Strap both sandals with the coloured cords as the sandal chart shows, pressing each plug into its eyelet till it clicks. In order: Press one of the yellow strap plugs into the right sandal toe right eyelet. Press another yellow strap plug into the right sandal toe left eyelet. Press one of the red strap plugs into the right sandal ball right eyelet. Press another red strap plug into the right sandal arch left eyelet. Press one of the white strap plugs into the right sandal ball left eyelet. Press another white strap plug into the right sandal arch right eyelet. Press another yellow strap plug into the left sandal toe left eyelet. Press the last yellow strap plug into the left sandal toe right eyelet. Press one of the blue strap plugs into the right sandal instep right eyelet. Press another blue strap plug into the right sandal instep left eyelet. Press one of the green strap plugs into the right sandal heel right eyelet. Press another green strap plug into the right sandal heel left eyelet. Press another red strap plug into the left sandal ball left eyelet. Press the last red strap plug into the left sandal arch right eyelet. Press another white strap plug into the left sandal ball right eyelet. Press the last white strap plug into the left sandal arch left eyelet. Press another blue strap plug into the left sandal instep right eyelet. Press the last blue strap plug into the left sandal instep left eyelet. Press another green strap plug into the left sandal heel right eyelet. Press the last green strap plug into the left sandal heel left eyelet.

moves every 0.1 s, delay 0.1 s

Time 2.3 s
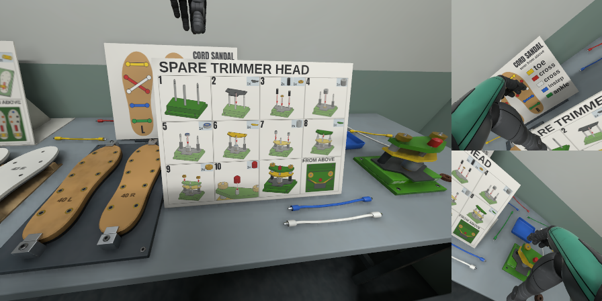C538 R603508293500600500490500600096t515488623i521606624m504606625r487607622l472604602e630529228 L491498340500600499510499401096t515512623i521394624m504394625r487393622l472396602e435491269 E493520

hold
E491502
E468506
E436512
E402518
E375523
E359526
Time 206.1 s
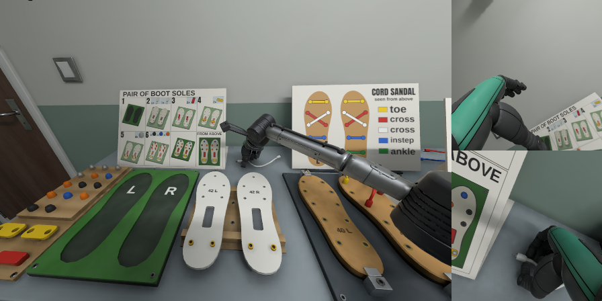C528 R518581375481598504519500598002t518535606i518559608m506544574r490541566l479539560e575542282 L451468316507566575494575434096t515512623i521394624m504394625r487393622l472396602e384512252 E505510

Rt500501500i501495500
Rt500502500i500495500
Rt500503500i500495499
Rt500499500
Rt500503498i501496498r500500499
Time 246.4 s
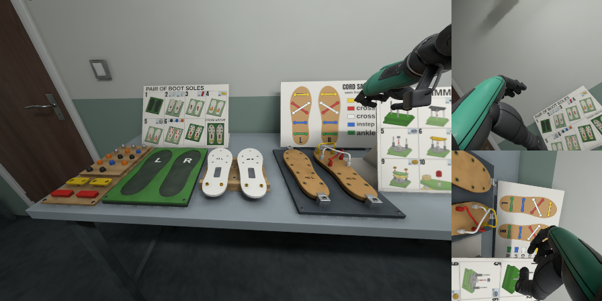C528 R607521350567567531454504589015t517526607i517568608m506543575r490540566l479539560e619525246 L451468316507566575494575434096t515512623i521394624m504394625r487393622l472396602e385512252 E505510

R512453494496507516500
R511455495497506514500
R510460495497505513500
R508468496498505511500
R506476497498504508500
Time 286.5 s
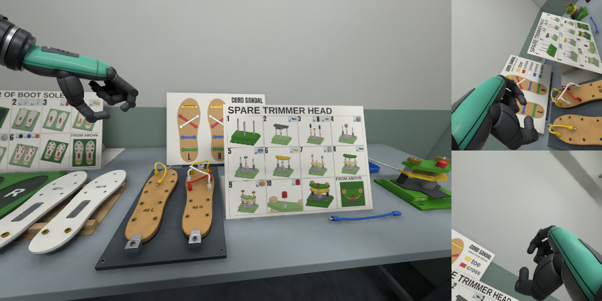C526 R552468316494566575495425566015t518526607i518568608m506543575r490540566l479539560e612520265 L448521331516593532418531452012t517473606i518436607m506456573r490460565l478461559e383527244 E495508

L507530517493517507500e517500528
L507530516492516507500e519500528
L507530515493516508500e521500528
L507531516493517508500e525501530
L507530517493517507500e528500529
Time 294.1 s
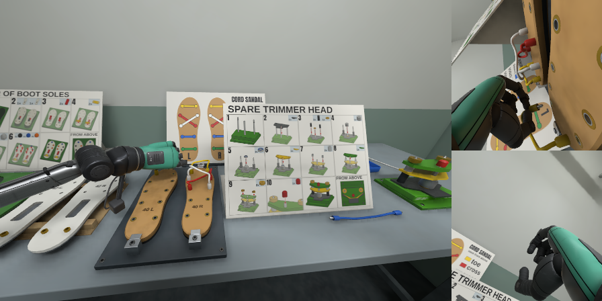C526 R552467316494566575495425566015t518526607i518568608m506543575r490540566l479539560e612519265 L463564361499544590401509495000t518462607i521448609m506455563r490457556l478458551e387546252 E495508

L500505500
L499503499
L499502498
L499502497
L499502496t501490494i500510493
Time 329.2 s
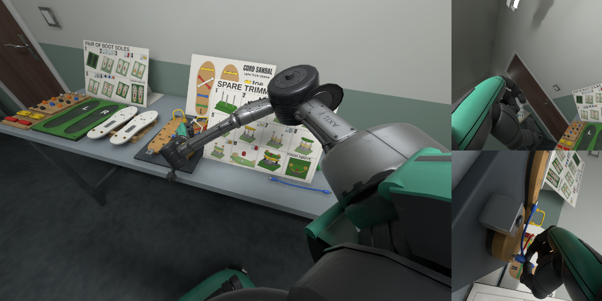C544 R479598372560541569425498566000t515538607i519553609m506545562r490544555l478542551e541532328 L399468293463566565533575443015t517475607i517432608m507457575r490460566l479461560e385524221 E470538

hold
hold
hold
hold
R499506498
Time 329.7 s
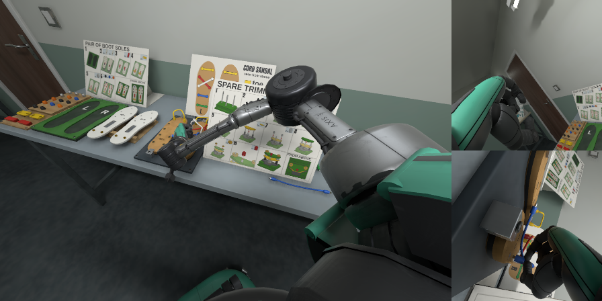C544 R479598372560540569425498566000t515538607i519552609m506545562r490544555l478542551e540533327 L399468293463566565533575443015t517475607i517432608m507457575r490460566l479461560e385524221 E470538

R499508498
R499510498
R499511497
R499512497
R500510498
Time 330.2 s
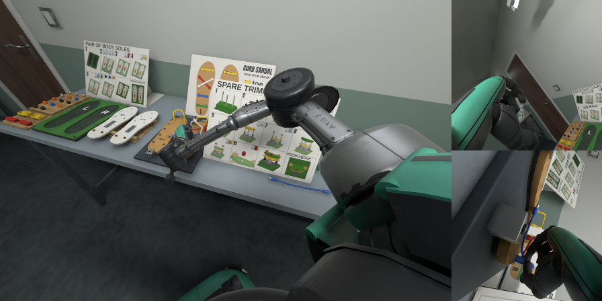C544 R478600372560540569425498566000t515538607i519553609m506545562r490544555l478542551e539534328 L399468293463566565533575443015t517475607i517432608m507457575r490460566l479461560e384524222 E470538

hold
R500510498
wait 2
R500505499
R500501500t505519488m500500501r500499500
R500500500t504513492i503488491m500499503r500498502l500499501
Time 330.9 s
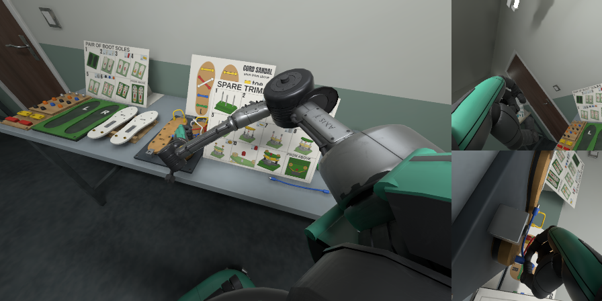C544 R478600372560540569425498566000t515538606i519553609m506545562r490544555l478542551e539534328 L399468293463566565533575443015t517475607i517432608m507457575r490460566l479461560e384524222 E470538

Rt503502498i501500496m500499504r500496504l501499503
Rt502495500i499508499m500497508r500499506l501498507
R500500500t503493500i499510499m500499509r500498505l500499505
Rt502493501i498509501m500498505r500500503l500499503
Ri499504501m500500502r500500502l500500502
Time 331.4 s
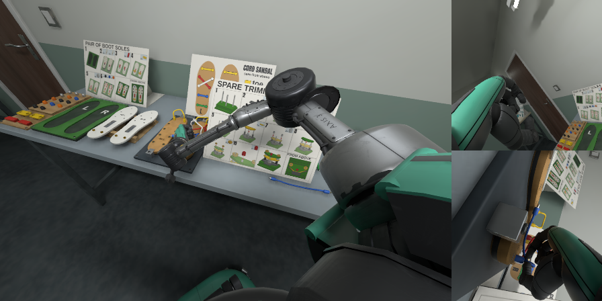C544 R478600372560541569425499566001t517534606i519559607m506542570r490541561l479540556e540533328 L399468293463566565533575443015t517475607i517432608m507457575r490460566l479461560e385524222 E470538

Rt500499500m500501502r500500502
R500499499t500497500i500503500m500501502r500500502
R499497498t499495500i499505500r500500502l500500501
R497495496r500500502
R494490494
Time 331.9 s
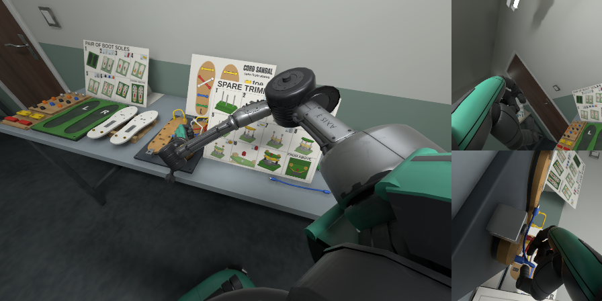C544 R478599371560541569425499566011t518529606i518565608m507543574r490540564l478540558e540533327 L399468293463566565533575443015t517475607i517432608m507457575r490460566l479461560e385524221 E470538

R493484493t500499500i500501500l501499501
R494478496499501501500e499488499
R495475500497503503500e503487500
R492477505494505507500e502491500
R488485508491507509500e499497500
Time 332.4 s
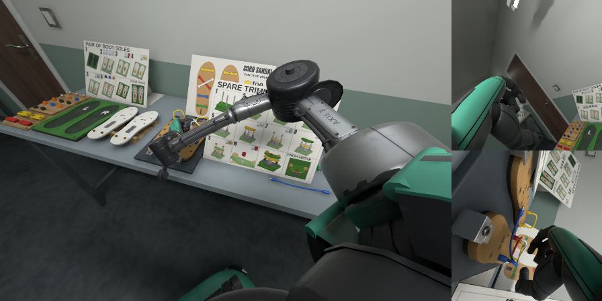C544 R475591369560543567426498567015t517526607i517568608m506543574r490540566l479539560e540529327 L399468293463566565533575443015t517475607i517432608m507457575r490460566l479461560e385524221 E470538

R485489510490508510500e495499499
R485494509489508510500e493502499
R486495508490507510500e493502499
R487495508492507509500e493501498
R490497506493505508500
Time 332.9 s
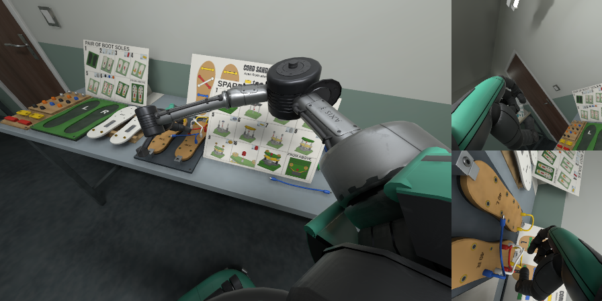C544 R468586373558565548437499577015t517526607i517568608m506543574r490540566l479539560e536529327 L399468293463566565533575443015t517475607i517432608m507457575r490460566l479461560e385524221 E470538

R493498505495504506500
R497499502497502503500
hold
R500499500
hold
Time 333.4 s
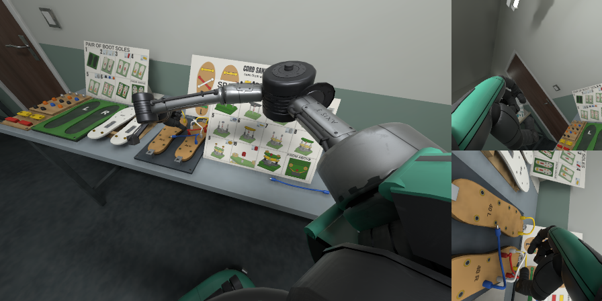C544 R465586375556572541441500581015t517526607i517568608m506543574r490540566l479539560e535530326 L399468293463566565533575443015t517475607i517432608m507457575r490460566l479461560e385525221 E470538

R500500500500500501500
R500501501499502504500
R499503502498505508500
R499504502497507512500
R499506502497509515500
R499506503496509516500
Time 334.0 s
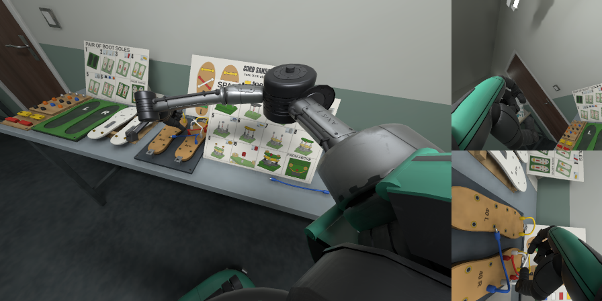C544 R464587375550579536446497584015t517526607i517568608m506543574r490540566l479539560e537531327 L399468293463566565533575443015t517475607i517432608m507457575r490460566l479461560e385525221 E470538

R498506503496509517500
R498505503496510517500
R499506502496510516500e510505501
R499507502496509516500e511504501
R499507502496509517500
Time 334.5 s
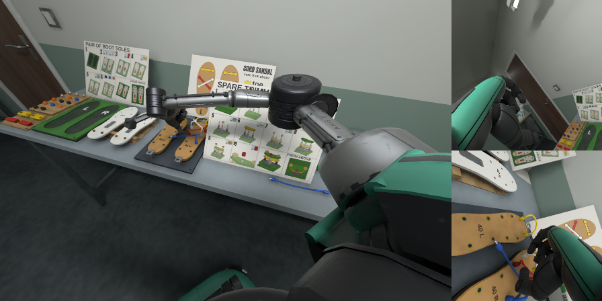C544 R463591376530593523463489592015t517526607i517568608m506543574r490540566l479539560e541535328 L399468293463566565533575443015t517475607i517432608m507457575r490460566l479461560e385525221 E470538

R499506502496509517500
R499506503496510516500
R499507502496509516500
R499508502496509516500
R499506502496508516500
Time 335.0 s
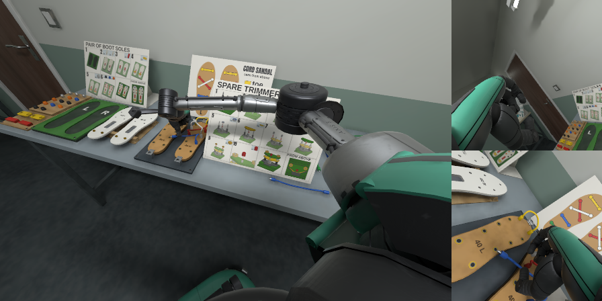C544 R461595377504599513483488598015t517526607i517568608m506543574r490540566l479539560e547539328 L399468293463566565533575443015t517475607i517432608m507457575r490460566l479461560e385525221 E470538

R500506502496508514500
R500505501497507511500
R499504501498505508500
R499502500499502505500
hold
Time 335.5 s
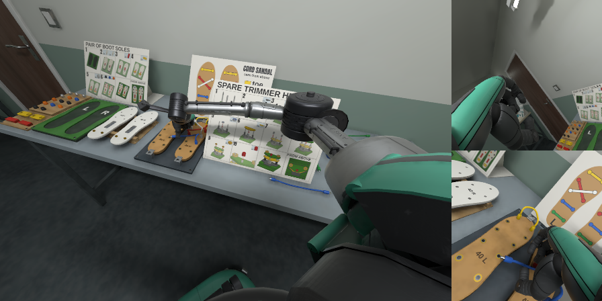C544 R460598378483598508498491600015t517526607i517568608m506543574r490540566l479539560e552544327 L399468293463566565533575443015t517475607i517432608m507457575r490460566l479461560e384525221 E470538

hold
hold
R501501501500497502500t500502499i500498499
R500504502499493506500t501504499i501496499m500500498r500500498l500501498
R500507503499488509500t500501500i500499500m500501500r500501500l500501500e519502499
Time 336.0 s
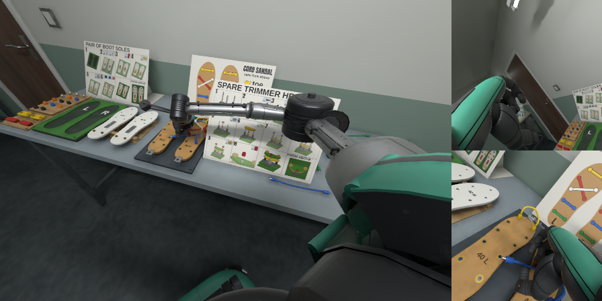C544 R459598378480598508497491600015t517526606i517568608m506543574r490540566l479539560e553544327 L399468293463566565533575443015t517475607i517432608m507457575r490460566l479461560e385525221 E470538

R499509503499486510500t500503499i500497499m500500499r500500499l500500499
R496510502499489508500t500499501i500501501m500500501r500500501l500500501
R492512501499494505500
R493508500l500500501
hold
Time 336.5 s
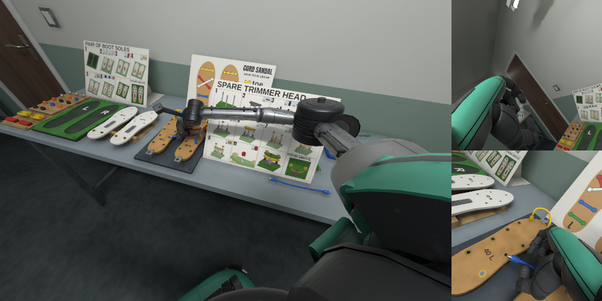C544 R457603379467594501480492598011t517528606i518566608m507543574r490540566l479539559e559546326 L399468293463566565533575443015t517475607i517432608m507457575r490460566l479461560e384524221 E470538

R499501499
Rr500500501
R499502500500499500500t500503500i500497500
R498504500500495500500t500503499i500497499r500501500l500500499
R497506500500492501500t500502500i500498500r500500501l501500500
